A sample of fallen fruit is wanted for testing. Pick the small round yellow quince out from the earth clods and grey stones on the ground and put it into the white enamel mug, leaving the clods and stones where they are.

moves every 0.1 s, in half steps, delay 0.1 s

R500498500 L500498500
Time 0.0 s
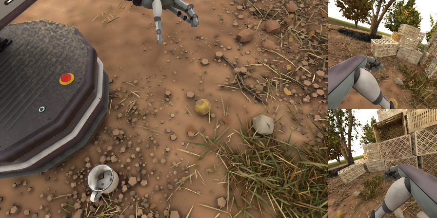C559 R458588239553556564584473453114t515476637i521609641m504609641r487610636l472611618e375484219 L501605382543560432412513455114t515524637i521391641m504391641r487390636l472389618e467490429

L503508492504498500500
L509522476510496502500
L517542455518494505500
L525560438526492508500
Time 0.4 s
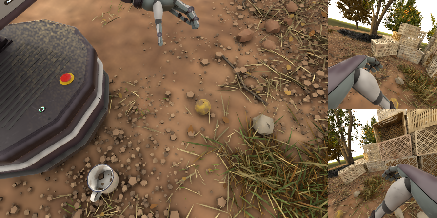C559 R458588239553556564584473453114t515476637i521609641m504609641r487610636l472611618e375484219 L503608379543563436412514454114t515524637i521391641m504391640r487390636l472389618e469492426

L533574426533490510500
L536584423536490512500
R498498501 L538588422536490512500
L537590427536488512500
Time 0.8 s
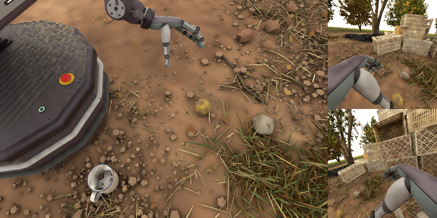C559 R458588239553556564584473453114t515476637i521609641m504609641r487610636l472611618e375484219 L509623368542577452414518452114t515524637i521391641m504391640r487390636l472389618e475501410

L538592428536488512500
L539594435538488512500
L539596441535490511500
L538596453535490511500
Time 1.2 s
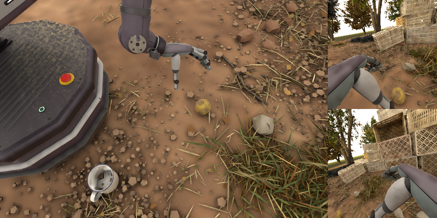C559 R458588239553556564584473453114t515476637i521609641m504609641r487610636l472611618e374484219 L516640357539588473416522451114t515524637i521391641m504391640r487390636l472389618e476514392

L534584463530492509500
L526566475523492507500
L518542487515494504500
hold
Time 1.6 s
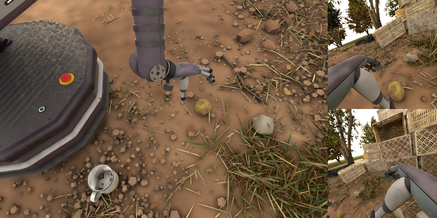C559 R458588239553556564584473453114t515476637i521609641m504609641r487610636l472611618e374484219 L520653353536593488417526450114t515524637i521391641m504391640r487390636l472389618e474525381

L504506498503500501500
hold
hold
L501498502
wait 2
L501498502
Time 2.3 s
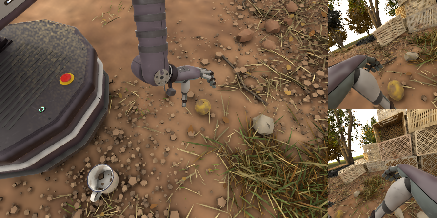C559 R458588239553556564584473453114t515476637i521609641m504609641r487610636l472611618e374484219 L521654353535593489417526451114t515524637i521391641m504391640r487390636l472389618e474526380

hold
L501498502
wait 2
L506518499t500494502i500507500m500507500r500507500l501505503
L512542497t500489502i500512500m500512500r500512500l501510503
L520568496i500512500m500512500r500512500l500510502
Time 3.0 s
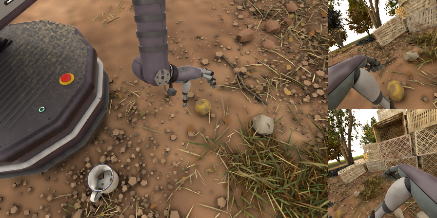C559 R458588239553556564584473453114t515476637i521609641m504609641r487610636l472611618e374484219 L522656353535593489417526451107t515519639i521397641m504397640r488397636l473394621e473529380

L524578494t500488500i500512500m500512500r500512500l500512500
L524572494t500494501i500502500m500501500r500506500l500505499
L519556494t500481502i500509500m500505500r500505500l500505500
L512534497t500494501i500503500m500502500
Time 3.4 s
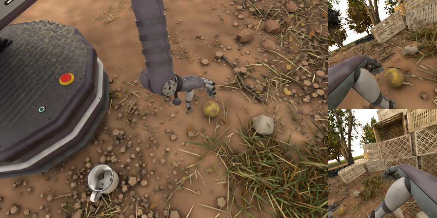C559 R458588239553556564584473453114t515476637i521609641m504609641r487610636l472611618e374484219 L526669352535593489417526451085t515506641i521407641m504405641r488407636l473405621e468542377

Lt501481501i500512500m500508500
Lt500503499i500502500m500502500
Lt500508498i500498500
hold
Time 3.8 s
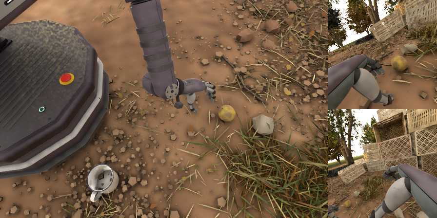C559 R458588239553556564584473453114t515476637i521609641m504609641r487610636l472611618e374484219 L527671352535593489417526451073t515499641i521413641m504410641r488409636l473406621e467544376

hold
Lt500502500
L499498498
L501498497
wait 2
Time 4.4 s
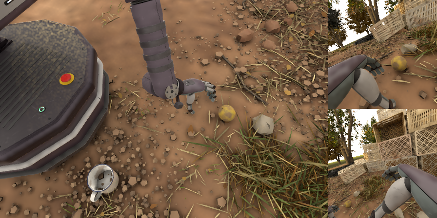C559 R458588239553556564584473453114t515476637i521609641m504609641r487610636l472611618e374484219 L527671351535593489417526451081t515506640i521410641m504410640r488409636l473406621e467544376

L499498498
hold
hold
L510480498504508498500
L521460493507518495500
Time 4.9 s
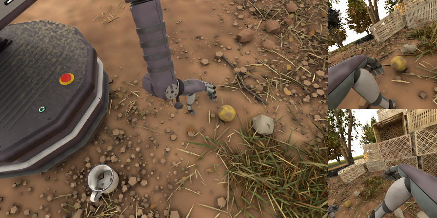C559 R458588239553556564584473453114t515476637i521609641m504609641r487610636l472611618e374484219 L527671351535593489417526451081t515506640i521410641m504410640r488409636l473406621e467543376

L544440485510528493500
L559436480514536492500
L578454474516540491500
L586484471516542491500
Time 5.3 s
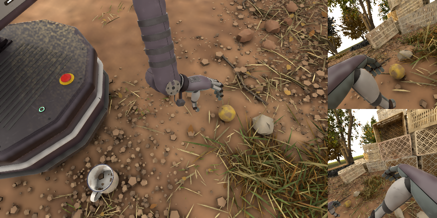C559 R458588239553556564584473453114t515476637i521609641m504609641r487610636l472611618e374484219 L534662348537592489411532467081t515506640i521410641m504410640r488409636l472406621e470536375

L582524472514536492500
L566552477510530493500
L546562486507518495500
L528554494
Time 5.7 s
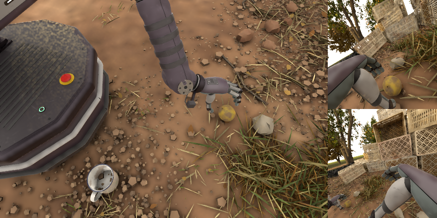C559 R458588239553556564584473453114t515476637i521609641m504609641r487610636l472611618e374484219 L548666344538592489408537489081t515506640i521410641m504410640r488409636l473406621e463548370

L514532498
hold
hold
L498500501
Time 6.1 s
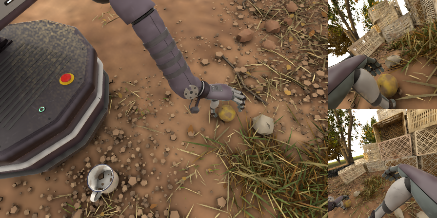C559 R458588239553556564584473453114t515476637i521609641m504609641r487610636l472611618e374484219 L551671343539591489408538492081t515506640i521410641m504410640r488409636l472406621e457557368

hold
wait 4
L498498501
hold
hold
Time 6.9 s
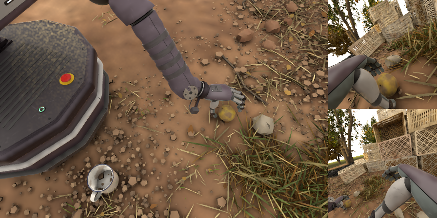C559 R458588239553556564584473453114t515476637i521609641m504609641r487610636l472611618e374484219 L550672343539591489408539491081t515506640i521410641m504410640r488409636l472406621e457557368

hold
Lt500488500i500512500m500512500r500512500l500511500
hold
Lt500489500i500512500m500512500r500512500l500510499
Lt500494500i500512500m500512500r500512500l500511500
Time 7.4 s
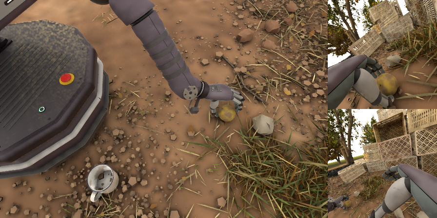C559 R458588239553556564584473453114t515476637i521609641m504609641r487610636l472611618e374484219 L550672343539591489408539491060t515496640i521422641m504422641r488420636l473417621e457557368

Lt500502500i500501500m500500499r500506500l500506500
Lt500495500i500503499m500498499
Lt501487500i500504498m500497499
Lt501485500i500506499m500502500
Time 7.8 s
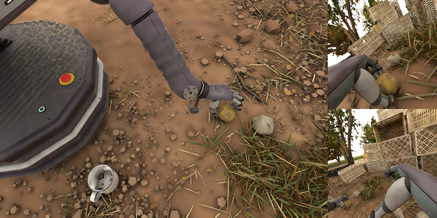C559 R458588239553556564584473453114t515476637i521609641m504609641r487610636l472611618e374484219 L550672343539591489408539491057t515495640i521423641m504423640r488427636l473423621e457557368

L497484499t501484498i499511498m500507499r500502500l500503500
L492460497i499513498r500505500l500505500
L481430491498498501500t501486498i499514497m500506499l500505500
L459408481495494504500i499513498e574366520
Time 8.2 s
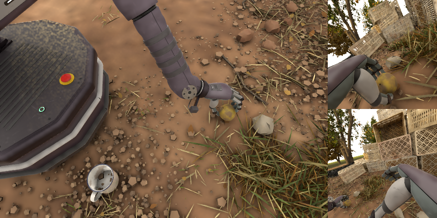C559 R458588239553556564584473453114t515476637i521609641m504609641r487610636l472611618e374484219 L549667342540591488408539491052t515492640i521424641m504426640r488431636l473428621e463548370

L436400469495488509500e564360515
L416404459493484510500e545374504
L402416447492482512500
L393432442492482512500
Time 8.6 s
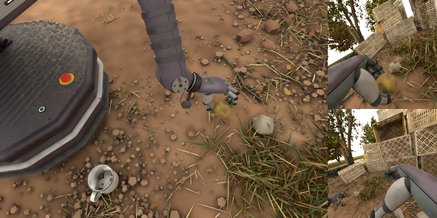C559 R458588239553556564584473453114t515476637i521609641m504609641r487610636l472611618e374484219 L536651336536592488408534482052t516492640i521424641m504426640r488431636l473429621e472526371

L389444438492482512500
L384454436492482512500
L382462432490482511500
L380470433490480511500
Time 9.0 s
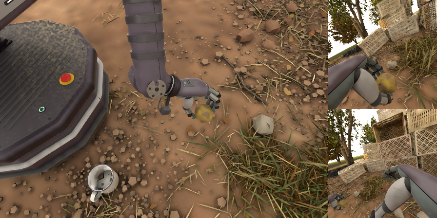C559 R458588239553556564584473453114t515476637i521609641m504609641r487610636l472611618e374484219 L517642326532594487408527471052t516492640i521424641m504426640r488431636l473429621e472517366

L380476431492480512500
L380480431492482512500e486506464
L380484431492482512500e484514463
L380490431491482510500e479520457
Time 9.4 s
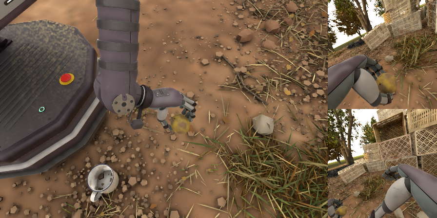C559 R458588239553556564584473453114t515476637i521609641m504609641r487610636l472611618e374484219 L496639314527595486411519459052t516492640i521424641m504426640r488431636l473429621e470517360

L380492433491482510500
L379496434491482510500
L380500433490482511500t499486499
L380504433490482511500
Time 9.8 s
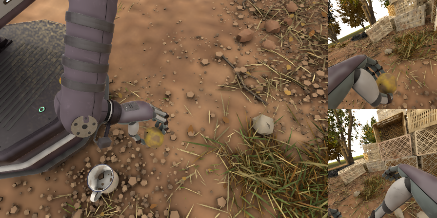C559 R458588239553556564584473453114t515476637i521609641m504609641r487610636l472611618e375484219 L476638302523596484415511449052t515492640i521424641m504426640r488431636l473429621e465521351

L380508433491482510500
L380510433491482510500
L383516434491482510500e449552448
L387520437491482510500t502486499
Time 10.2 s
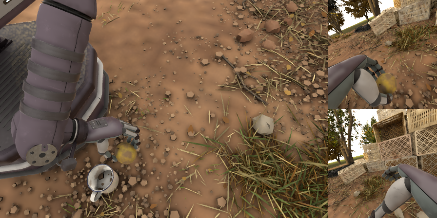C559 R458588239553556564584473453114t515476637i521609641m504609641r487610636l472611618e375484219 L455640290519596481421504439052t514492640i521425641m504426640r488431636l473429621e457528341

L401524445493486510500
L420522457494490507500
L448516471e463514466
L471508484
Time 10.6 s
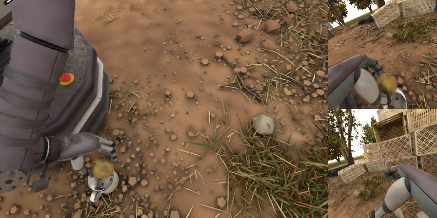C559 R458588239553556564584473453114t515476637i521609641m504609641r487610636l472611618e375484219 L440645282516596479425498434052t514492640i521425641m504427640r488431636l473429621e449535334

hold
hold
hold
L489508494e485502485
L480522489e468504473
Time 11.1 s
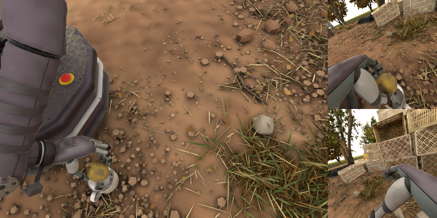C559 R458588239553556564584473453114t515476637i521609641m504609641r487610636l472611618e374484219 L439645281516596479425498434052t514492640i521425641m504427640r488431636l473429621e447534332

L477540488e458516470
L485552491e455524472
L493552494e459524477
L497544499e469520483
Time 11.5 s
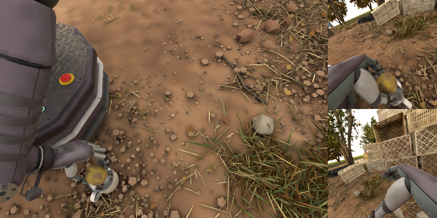C559 R458588239553556564584473453114t515476637i521609641m504609641r487610636l472611618e375484219 L436652279516596479425498434052t514492640i521425641m504427640r488431636l473429621e440538327

L500526500
hold
Lt502485499
hold
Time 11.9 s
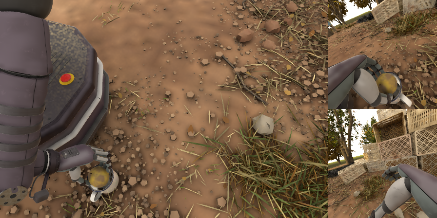C559 R458588239553556564584473453114t515476637i521609641m504609641r487610636l472611618e375484219 L436657279516596479425498434052t515492640i521425641m504427640r488432636l473429621e438539326

hold
Lt501493500i500506499m500502500
Lt499500500i500501500m500499500
Lt500502500i500498500m500498500r500498500l500498500
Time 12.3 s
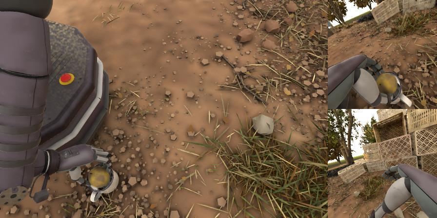C559 R458588239553556564584473453114t515476637i521609641m504609641r487610636l472611618e374484219 L436657279516596479425498434053t515493640i521424641m504427640r488432636l473429621e438539326

Lt500503500i500496500m500495500r500495500l500495500
Lt500507500i500493500m500492500r500488500l500486500
Lt500506499r500487500
Lt500503499i500497499r500486500
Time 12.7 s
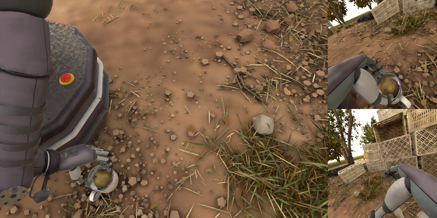C559 R458588239553556564584473453114t515476637i521609641m504609641r487610636l472611618e374484219 L435657279516596479425498434064t515499640i521418641m504420640r488425636l473419621e438539326

Lt500499500
L498486501t500498500i500501500m500498501r500498500
L499464503r500502500
L495432504
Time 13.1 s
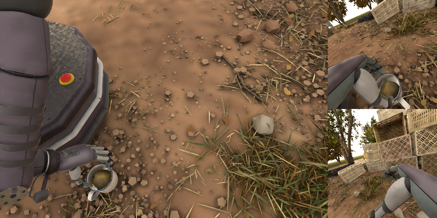C559 R458588239553556564584473453114t515476637i521609641m504609641r487610636l472611618e374484219 L435656279516596479425498434067t515499640i521417641m504418640r488415636l472415621e439538326

L493402510
L489386514
L488380518
L487392519
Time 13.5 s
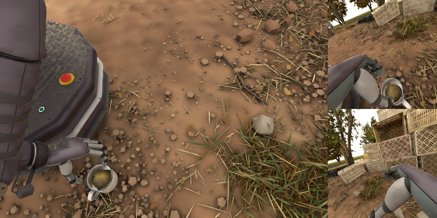C559 R458588239553556564584473453114t515476637i521609641m504609641r487610636l472611618e374484219 L434640281516596479425498434066t515498639i521418641m504417641r488417636l473415621e446524327

L488412516
L490442511
L494468507
L497488503
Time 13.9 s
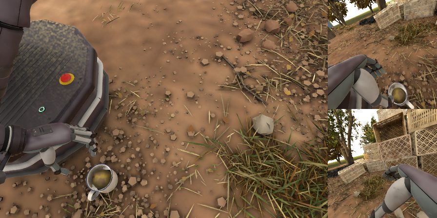C559 R458588239553556564584473453114t515476637i521609641m504609641r487610636l472611618e374484219 L432626283516596479425498434066t515498639i521418641m504417641r488417636l473415621e449516328

hold
hold
hold
hold
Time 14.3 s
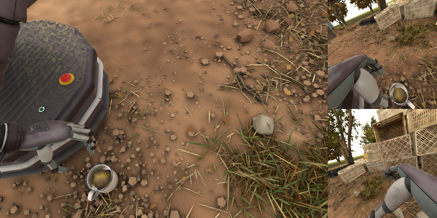C559 R458588239553556564584473453114t515476637i521609641m504609641r487610636l472611618e374484219 L432625283516596479425498434066t515498639i521418641m504417641r488417636l473415621e449516328

hold
hold
hold
hold
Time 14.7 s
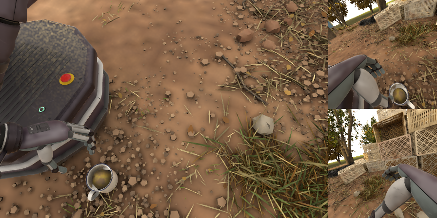C559 R458588239553556564584473453114t515476637i521609641m504609641r487610636l472611618e374484219 L432625283516596479425498434066t515498639i521418641m504417641r488417636l473415621e449516328

hold
hold
hold
hold
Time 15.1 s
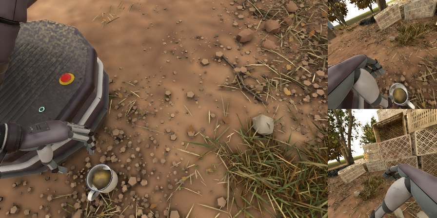C559 R458588239553556564584473453114t515476637i521609641m504609641r487610636l472611618e374484219 L432625283516596479425498434066t515498639i521418641m504417641r488417636l473415621e449516328

done
